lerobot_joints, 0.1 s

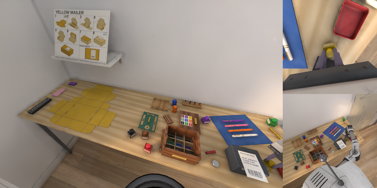R joints 85 93 -105 63 -80 78 32, 611 -533 54, -1 0 -100, -83 -56 1, 23. Torso joints 655. Base. Camera 251 25 655, 72 22 -65, 30 -96 0
{"j1.pos": 85.2, "j2.pos": 93.1, "j3.pos": -105.2, "j4.pos": 62.5, "j5.pos": -80.3, "j6.pos": 78.3, "j7.pos": 31.6, "grip.pos": 21, "t1.pos": 655.2, "forward.pos": 0.0, "left.pos": 0.0, "turn_left.pos": 0.0}

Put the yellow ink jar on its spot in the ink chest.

{"j1.pos": 85.7, "j2.pos": 95.4, "j3.pos": -103.9, "j4.pos": 63.3, "j5.pos": -79.0, "j6.pos": 80.3, "j7.pos": 31.8, "grip.pos": 0, "t1.pos": 655.3, "forward.pos": -0.1, "left.pos": -0.3, "turn_left.pos": 0.0}
